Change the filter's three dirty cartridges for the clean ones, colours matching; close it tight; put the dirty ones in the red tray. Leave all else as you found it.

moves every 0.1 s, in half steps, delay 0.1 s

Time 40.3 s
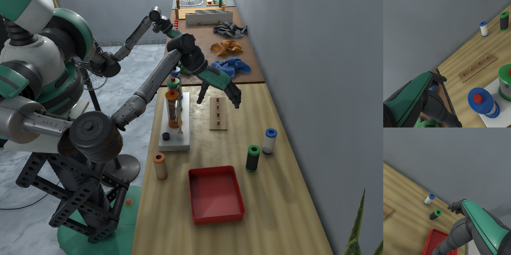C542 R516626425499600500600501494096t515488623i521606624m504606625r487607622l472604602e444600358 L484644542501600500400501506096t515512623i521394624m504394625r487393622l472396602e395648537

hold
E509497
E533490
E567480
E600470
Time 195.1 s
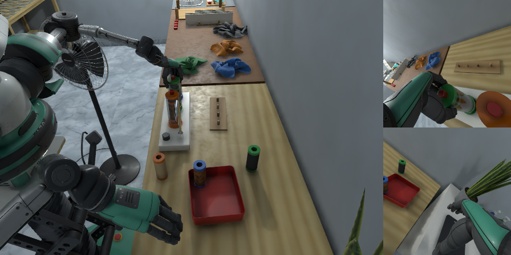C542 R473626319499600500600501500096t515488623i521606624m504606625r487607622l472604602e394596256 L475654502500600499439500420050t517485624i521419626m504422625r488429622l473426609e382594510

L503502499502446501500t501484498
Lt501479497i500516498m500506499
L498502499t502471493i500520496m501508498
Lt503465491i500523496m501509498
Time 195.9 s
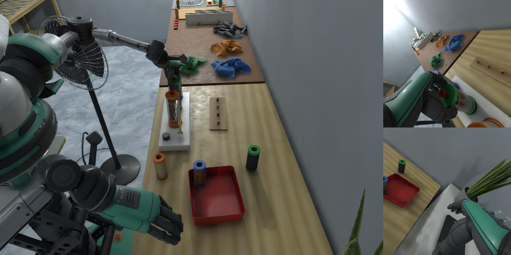C542 R474626319499600500600501500096t515488623i521606624m504606625r487607622l472604602e394596256 L475653502499600500469500405049t516485624i521419626m504422625r488429622l473426609e388596509

Lt501474494i499518497
Lt501476495i500517497m500507498
Lt501478496i500516498
Li499517497
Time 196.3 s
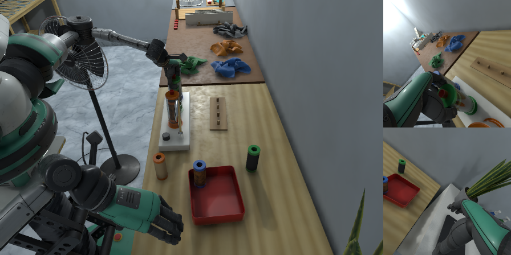C542 R474626319499600500600501500096t515488623i521606624m504606625r487607622l472604602e394596256 L475653501500600500469500405050t516485624i521420626m504422625r488429622l473426609e388596509

L500498500t501479497i499517498m501506499
L500474500500504500500t501477496
L500444500500512500500t501473494i500519497m501507498
L500420500500522500500t501472494
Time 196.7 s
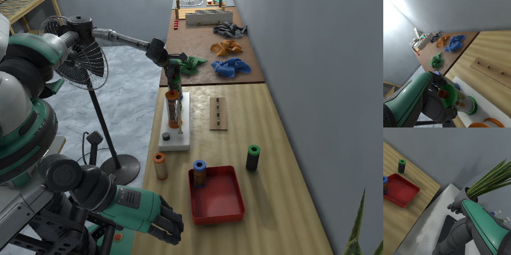C542 R474626319499600500600501500096t515488623i521606624m504606625r487607622l472604602e394596256 L475651502500600500468500405050t516486625i521420626m504422625r488429622l473426609e388595509

L500412500500532500500
L500408500500538500500t502471493i499520496m500508498
L500406500500540500500t503470493i499521496
L500406500498538499500
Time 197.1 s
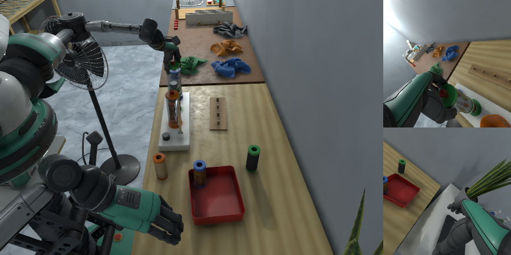C542 R474626319499600500600501500096t515488623i521606624m504606625r487607622l472604602e394596256 L475633502500600500449500414050t515485624i521420626m504422625r488429622l473426609e382592510

L503408499498534499500t503471493
L530434484500524500500
L567468463t502473494i499520497
L584502441
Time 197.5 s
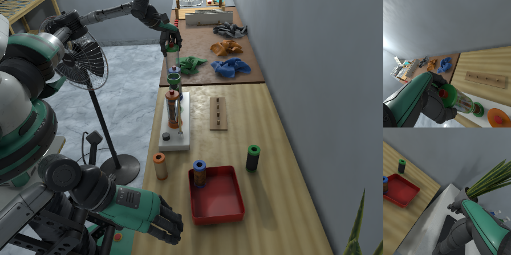C542 R473626319499600500600501500096t515488623i521606624m504606625r487607622l472604602e394596256 L477615500500600500430500429049t515485624i521420626m504422625r488429622l473426609e382591510

L581524426e596510476
L569540418t502475495i499519497m501507499e585510472
L558544417
L552552416i499518497
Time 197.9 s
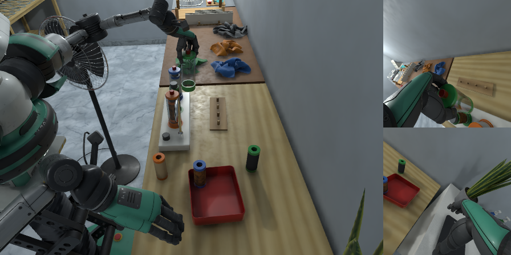C542 R474626319499600500600501500096t515488623i521606624m504606625r487607622l472604602e394596256 L496620484499600500429500429050t515485624i521420626m504421625r488429622l473426609e406594504

L549556417t502476495
L546562418
L543568421
L538574425
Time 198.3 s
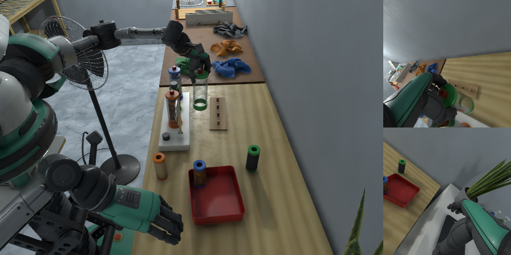C542 R474626319499600500600501500096t515488623i521606624m504606625r487607622l472604602e394596256 L506633466499600500430500429050t515485624i521420626m504421625r488429622l473426609e420600495

L535580433t502474495i499519497m500508498e544524459
L524582450
L516578468
L506572483
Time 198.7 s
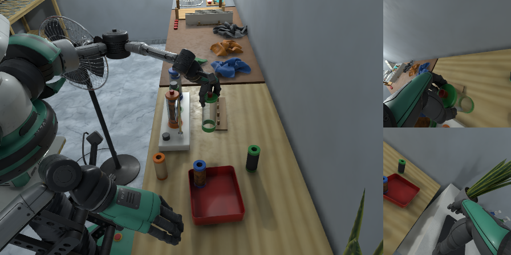C542 R474626319499600500600501500096t515488623i521606624m504606625r487607622l472604602e394596256 L512648455499600500430500429050t515485624i520420626m504421625r488429622l473426609e427604489

L501562494
L498554499
L497546501t502478496i500516498m501506499
L500528500t501491499i500507499m500503499
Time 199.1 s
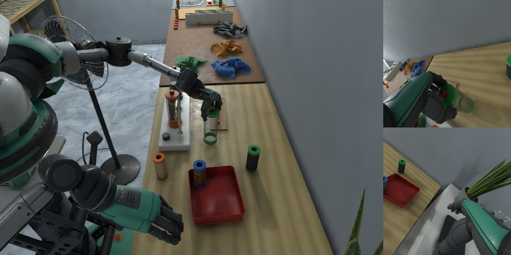C542 R474626319499600500600501500096t515488623i521606624m504606625r487607622l472604602e394596256 L513662452499600500430500429050t515485624i520420626m504422625r488429622l473426609e427609486

L500510500500498500500t500501500i500499500m500499500
Lt500501500r500499500l500499500
Lt500501500i500498500m500498500r500497500l500497500
Lt500501500i500498500m500498500r500496500l500496500
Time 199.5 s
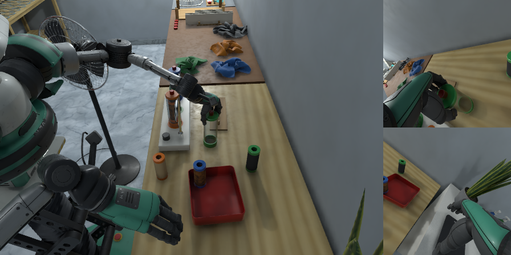C542 R473626319499600500600501500096t515488623i521606624m504606625r487607622l472604602e394596256 L513665452500600500430500428053t515488624i520418626m504420625r488429622l473426609e427611486

Lt501504500i500495500m500495500r500494500l500494500
Lt501510500i500491500m500491500r500485500l500488500
Lt500511500i500490500m500489500r500483500l500487499
Lt500507500i500494500
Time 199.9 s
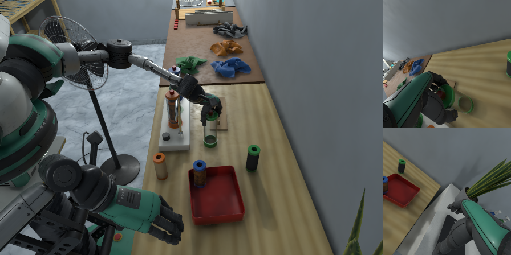C542 R474626319499600500600501500096t515488623i521606624m504606625r487607622l472604602e394596256 L513666452500600500430500428063t515492624i520413626m504415625r487421622l473418609e427611486

L500488500t500496500i501503500m500503500r500501500l500500501
L500462500t500495500i501503500m500505500r500505500
L499436502t500495500e501472507
L498422504500504500500t500497500i500503500m500503500l500501500e499466511
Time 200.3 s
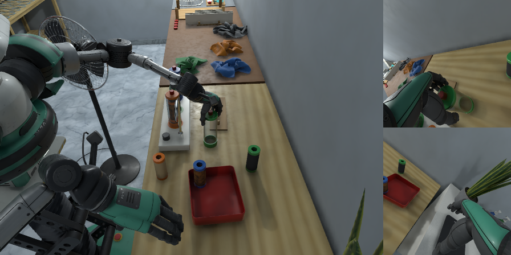C542 R474626319499600500600501500096t515488623i521606624m504606625r487607622l472604602e394596256 L513661452500600500430500428067t515494624i521410626m504413625r487413622l472412609e427608487

L490418511500510500500e489468519
L474420534500518500500e462470542
L455428560500526500500t500498500i500499500e432468563
L440448578499530502500t500491500i500503500m500502500
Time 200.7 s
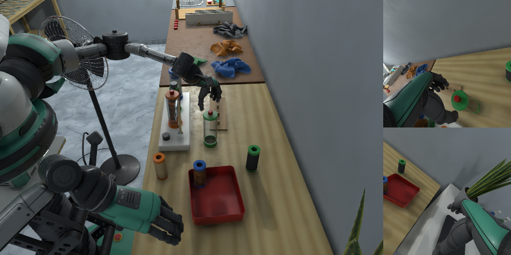C542 R474626319499600500600501500096t515488623i521606624m504606625r487607622l472604602e394596256 L511646455500600500425500434063t515492624i521413626m504415625r487414622l472412609e424603491

L434464586499532502500t499500500i500502500m501500500
L432482589499532502500t500502500m500499500
L432492589500530500500m500499500
L430504588499530502500t500502500
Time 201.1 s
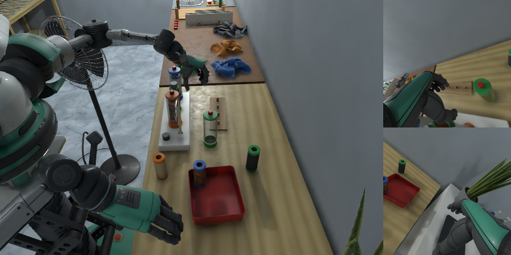C542 R474626319499600500600501500096t515488623i521606624m504606625r487607622l472604602e394596256 L498638473500600500412500452059t515490625i521415626m504415625r487414622l472412609e403598505

L430516588497530501500
L434530586497530501500
L439540579500530500500
L453544564500526500500
